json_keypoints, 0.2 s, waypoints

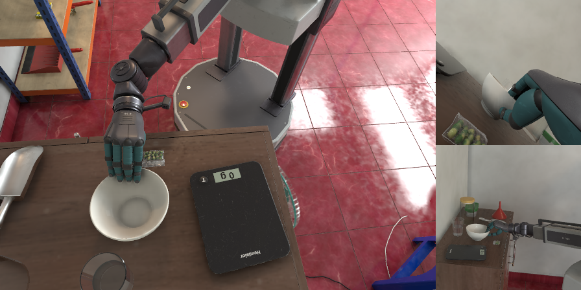R 731 194 49, 59 47 -65, 41 52 75, 6, tips 16 35 122, 21 60 122, 5 53 121, -13 57 119, -28 63 108. Camera 852 459 636, -43 -26 -86, -62 79 7
{"arm": {"points": [659.9, 136.9, 127.0, 725.8, 186.7, 39.0, 736.5, 200.3, 58.6], "thumb": [15.6, 35.1, 121.7], "index": [21.0, 60.1, 122.3], "middle": [4.6, 52.5, 121.3], "ring": [-12.5, 56.8, 119.5], "little": [-27.5, 63.2, 108.0]}}

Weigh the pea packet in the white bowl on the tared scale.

{"arm": {"points": [658.7, 139.8, 134.7, 726.0, 191.3, 49.2, 734.2, 201.7, 64.2], "thumb": [17.7, 59.3, 110.2], "index": [20.6, 51.2, 119.9], "middle": [4.1, 49.4, 120.1], "ring": [-11.6, 52.5, 117.6], "little": [-27.4, 59.6, 108.0]}}
